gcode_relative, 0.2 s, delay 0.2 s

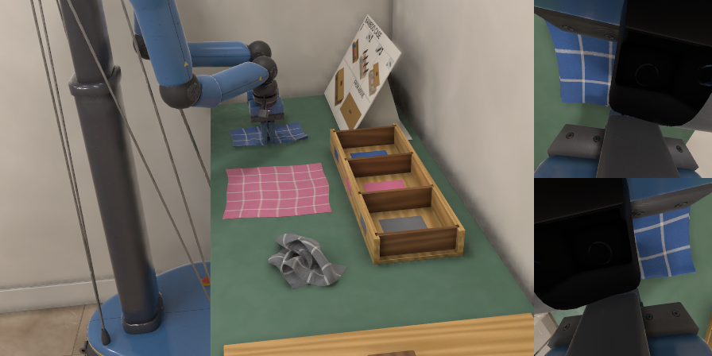R 326 83 15, 0 12 -99, 100 3 1, 9. L 323 174 16, 1 -12 -99, -100 -4 -1, 4. Base. Camera 257 -1662 825, 3 88 -47, 100 -7 -7

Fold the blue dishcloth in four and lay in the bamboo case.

T1 G91 G1 X0.1 Y-0.1 Z4.5 A0.0 B0.0 C0.0 S6.1
T2 G91 G1 X0.6 Y-0.3 Z5.3 A0.0 B0.0 C0.0 S3.7
